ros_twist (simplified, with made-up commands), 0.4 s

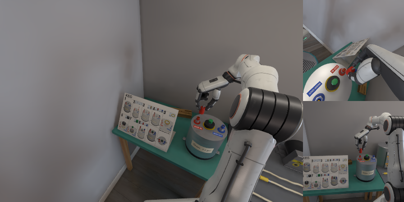R 558 -168 319, -8 3 -100, 27 96 1, 9, tips 21 45 176, 23 86 178, 9 63 89, -14 60 80, -31 60 72. Base. Camera 28 152 787, 79 -3 -61, -4 -100 0

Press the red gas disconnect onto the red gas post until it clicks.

twist: {linear: {x: -0.032, y: 0.035, z: -0.046}, angular: {x: 0.00, y: 0.00, z: 0.00}}
gripper: {position: 0.000}
thumb: {thumb_x: 0.004, thumb_y: 0.001, thumb_z: -0.001}
index: {index_x: 0.000, index_y: 0.000, index_z: 0.000}
middle: {middle_x: 0.000, middle_y: 0.003, middle_z: -0.002}
ring: {ring_x: -0.002, ring_y: 0.002, ring_z: -0.002}
little: {little_x: 0.000, little_y: 0.000, little_z: 0.000}
cmd_vel: {linear: {x: 0.000, y: 0.000}, angular: {z: 0.000}}
